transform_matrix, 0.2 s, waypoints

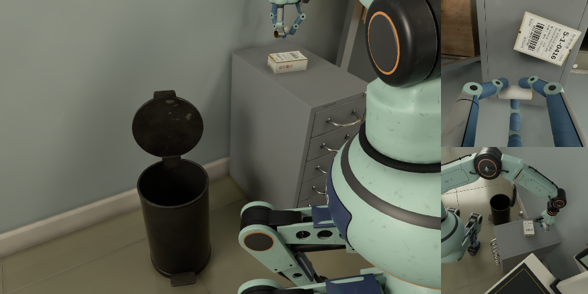R 82 -645 626, -12 -1 -99, 99 11 -12, 26, tips 0 -21 146, 17 7 145, -21 13 146. Camera 226 451 1005, 4 -79 -61, -100 -5 0
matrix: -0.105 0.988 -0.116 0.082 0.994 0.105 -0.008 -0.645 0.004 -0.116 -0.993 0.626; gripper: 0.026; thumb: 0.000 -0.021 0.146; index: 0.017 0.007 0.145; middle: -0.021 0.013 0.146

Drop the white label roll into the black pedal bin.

matrix: -0.211 0.963 -0.168 0.106 0.977 0.209 -0.027 -0.601 0.009 -0.170 -0.985 0.644; gripper: 0.011; thumb: 0.000 -0.018 0.144; index: 0.012 0.008 0.144; middle: -0.013 0.006 0.142
